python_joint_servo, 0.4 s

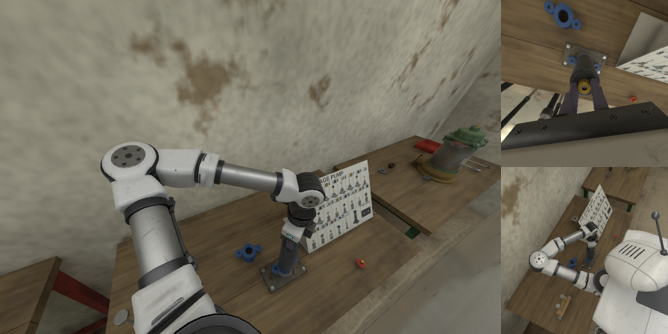R joints -14 109 89 136 76 78 -149, 432 -274 229, 0 0 -100, 48 -88 0, 24. Torso joints 664. Base. Camera 247 -39 729, 71 -35 -61, -44 -90 0
arm.servo_j([-0.246, 1.894, 1.546, 2.365, 1.323, 1.361, -2.601])
arm.gripper.move(0.024)
torso.move(0.664)
base.move(0.000, 0.000, 0.000)

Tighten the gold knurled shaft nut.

arm.servo_j([-0.241, 1.798, 1.511, 2.366, 1.370, 1.453, -1.703])
arm.gripper.move(0.000)
torso.move(0.665)
